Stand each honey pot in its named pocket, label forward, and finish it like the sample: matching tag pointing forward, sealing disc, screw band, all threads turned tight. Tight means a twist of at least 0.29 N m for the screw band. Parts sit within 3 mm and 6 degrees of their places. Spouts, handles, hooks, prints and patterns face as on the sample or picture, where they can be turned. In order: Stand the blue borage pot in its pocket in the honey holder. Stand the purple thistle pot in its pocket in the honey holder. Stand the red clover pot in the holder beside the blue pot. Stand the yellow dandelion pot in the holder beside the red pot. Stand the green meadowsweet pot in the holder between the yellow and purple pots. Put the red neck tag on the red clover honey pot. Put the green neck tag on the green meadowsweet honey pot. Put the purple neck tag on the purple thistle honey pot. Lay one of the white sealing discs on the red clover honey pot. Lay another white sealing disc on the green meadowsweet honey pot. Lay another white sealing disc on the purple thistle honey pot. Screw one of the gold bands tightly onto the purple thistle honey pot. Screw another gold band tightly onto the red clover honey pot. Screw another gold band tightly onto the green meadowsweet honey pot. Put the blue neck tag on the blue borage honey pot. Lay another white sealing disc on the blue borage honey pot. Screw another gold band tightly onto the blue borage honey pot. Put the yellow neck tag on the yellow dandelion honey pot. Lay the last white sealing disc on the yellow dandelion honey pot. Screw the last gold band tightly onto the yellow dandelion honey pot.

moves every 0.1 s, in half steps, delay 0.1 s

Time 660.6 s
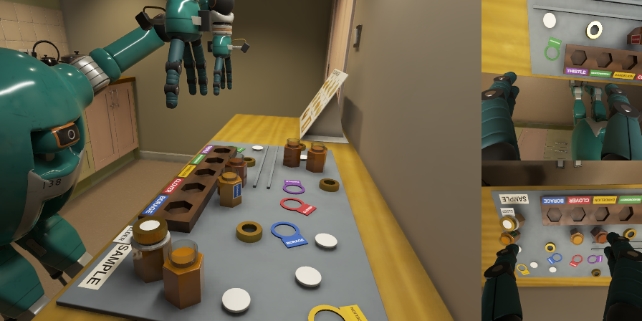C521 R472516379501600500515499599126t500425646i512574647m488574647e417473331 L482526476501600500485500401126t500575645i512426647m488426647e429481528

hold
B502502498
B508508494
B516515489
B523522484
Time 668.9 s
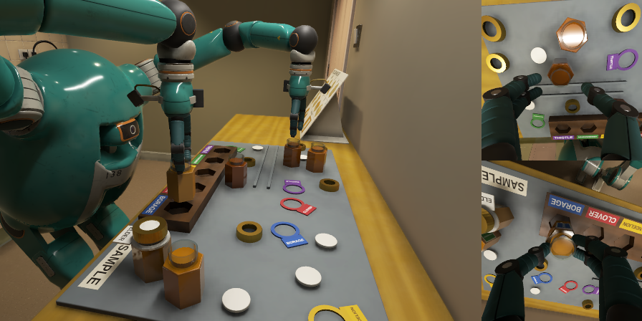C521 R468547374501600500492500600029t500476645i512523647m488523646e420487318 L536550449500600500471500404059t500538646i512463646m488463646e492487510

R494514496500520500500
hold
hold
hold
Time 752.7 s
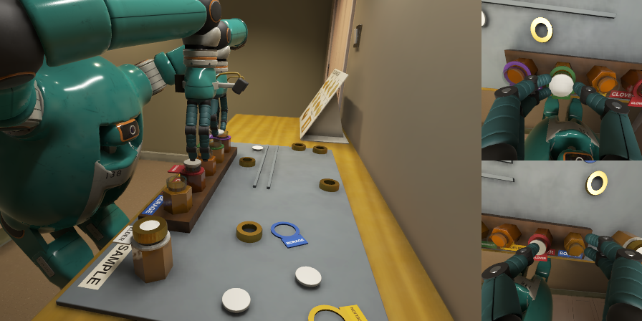C521 R478542381500600500500500400068t500457646i512542647m488542647e434496323 L479549440501600500486500401032t500525646i512477646m488477647e490486513

hold
L500500500
hold
hold
L501504502
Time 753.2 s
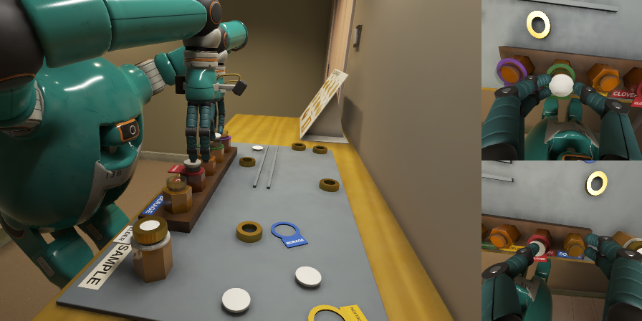C521 R478542381500600500500500400068t500457646i512542647m488542647e434496323 L478551439500600500486500401032t500525646i512477646m488477647e491487513

L499510503
L499512503
L500510500
L500510500
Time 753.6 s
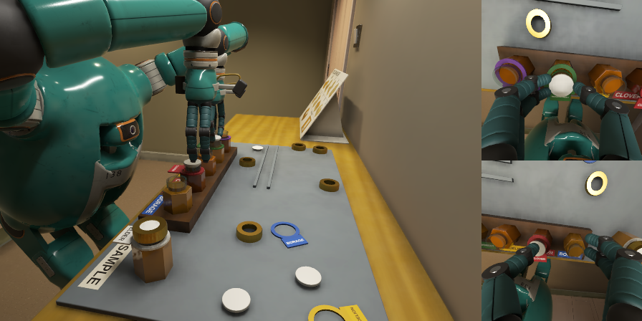C521 R478542381500600500500500400068t500457646i512542647m488542647e434496323 L478553440500600500486500401032t500525646i512477646m488477647e491487513

L500512500
Le498494501
hold
L500500500e503506501
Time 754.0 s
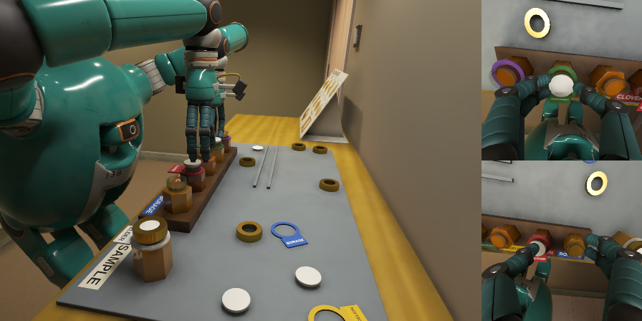C521 R478542381500600500500500400068t500457646i512542647m488542647e434496323 L478554440500600500486500401032t500525646i512477646m488477647e491488513

hold
hold
Lt500495498i500501500
hold
hold
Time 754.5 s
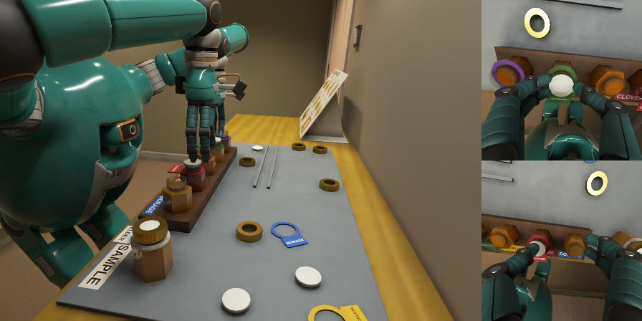C521 R478542381500600500500500400068t500457646i512542647m488542647e434496323 L478554440500600500486500401032t500525645i512477646m488477647e491488513

hold
Lt500497499i500501500m500503499
L500498500t500499500i500501500m500501500
Lt500501500i500499500m500499500
L500496500t500503500i500497500m500497500
L501478502t500504500i500496500m500496500
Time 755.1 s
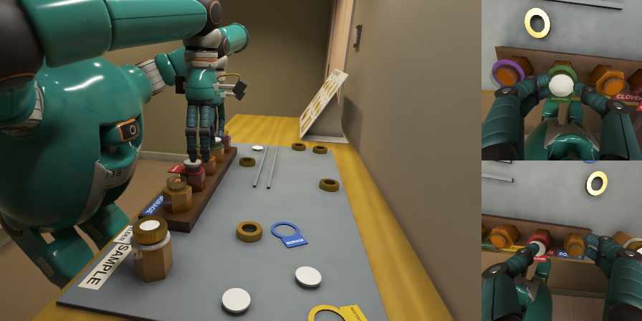C521 R478542381500600500500500400068t500457646i512542647m488542647e434496323 L478554440500600500486500401034t500526645i512476646m488476647e491488513

L505462506t500506500i500493500m500493500
L525464532500496500500t500509500i500490500m500489500
L548480561500494500500t500508500i500491500
L565502582500490500500
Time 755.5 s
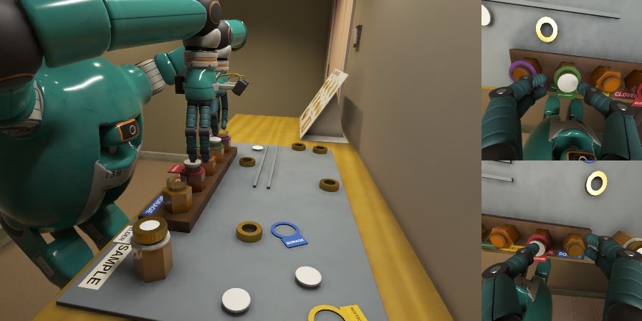C521 R478542381500600500500500400068t500457646i512542647m488542647e434496323 L482548444500600500488500401049t500534645i512468646m488468647e490487517

L571522590500490500500e471524586
L571532594500490500500
L570536593502488499500
L566542586502488499500
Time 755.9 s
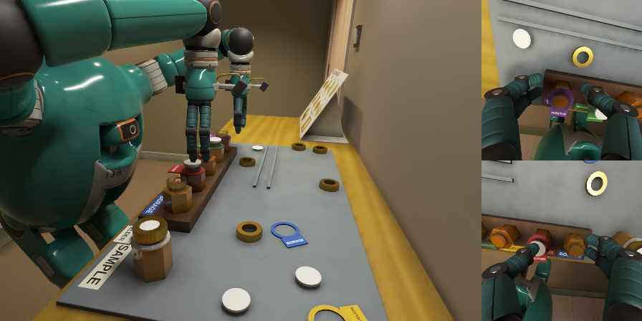C521 R478542381500600500500500400068t500457646i512542647m488542647e434496323 L497552464500600499495499400057t500537645i512464646m488464647e484492535

L560542577502490499500
L550540565500494500500
L540534550500496500500
L527530532502496499500
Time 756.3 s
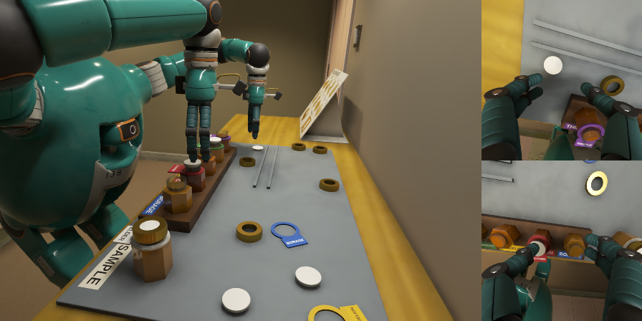C521 R478542381500600500500500400068t500457646i512542647m488542647e434496323 L509561479500600500501500400057t500537645i512464646m488464647e478498546

L512526516
L505516506
hold
hold
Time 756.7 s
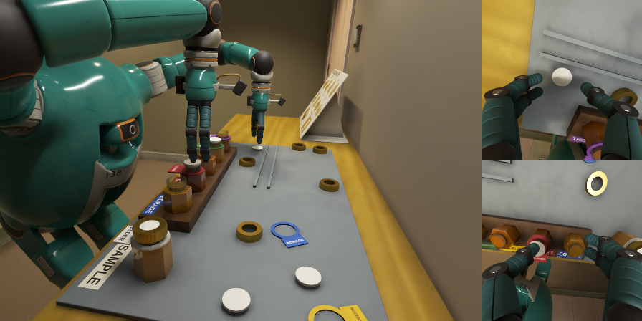C521 R478542381500600500500500400068t500457646i512542647m488542647e434496323 L512566482500600500503500400057t500537645i512464646m488464647e477500548

hold
L501514497t500495500i500505500m500505500
L500530496
L501538497m500505500e506506495
L502536499i500501500m500501500e505502496
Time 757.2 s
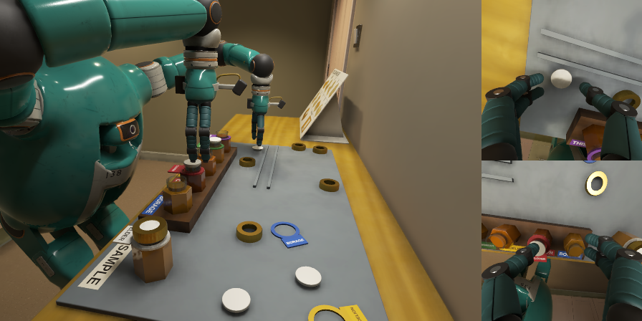C521 R478542381500600500500500400068t500457646i512542647m488542647e434496323 L512569482500600500503500400051t500534645i512467646m488466647e478501548

L499526498t500496500i500503500m500503500
L500516500t500499500i500501500m500502500
L500508500t500496499i500503499m500504499
L501504502500498500500t500500501i500501500m500502500
